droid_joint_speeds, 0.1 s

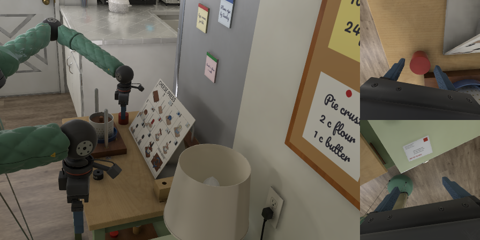R joints 20 115 -12 124 115 -85 26, 497 -548 303, 0 0 -100, 0 -100 0, 110. L joints 111 71 -120 118 -89 77 -140, 644 417 57, 0 0 -100, -10 -100 0, 76. Torso joints 591. Base. Camera 564 -1275 968, 19 86 -48, 98 -17 9

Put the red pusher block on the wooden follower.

[0.01, 0.00, -0.01, 0.00, 0.00, 0.00, 0.00, 0.00, -0.09, -0.01, -0.02, -0.01, -0.07, -0.08, 0.02, 0.31, 0.000, 0.000, 0.000, 0.00]
